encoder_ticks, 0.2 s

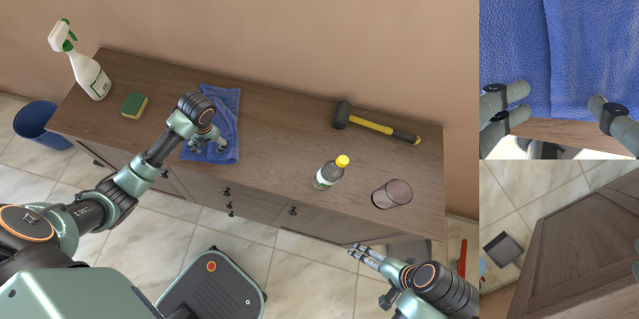R joints 12 8 108 10 -113 -87, 482 -265 71, 12 3 -99, 0 100 3, 126, tips 0 -75 146, 12 74 147, -12 74 147. L joints 9 20 104 21 -111 130, 452 330 39, 0 0 -100, 57 -82 0, 50, tips 0 34 146, 12 -33 147, -12 -33 147. Torso joints 730. Camera 258 18 782, 29 26 -92, 66 -75 -1
2180,2139,3280,2166,768,1063,126,0,-75,146,12,74,147,-12,74,147,2148,2272,3226,2288,781,3524,50,0,34,146,12,-33,147,-12,-33,147,730

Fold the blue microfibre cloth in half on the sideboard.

2180,2139,3280,2167,768,1063,126,0,-75,146,12,74,147,-12,74,147,2142,2265,3206,2275,801,3510,50,0,34,146,12,-33,147,-12,-33,147,730
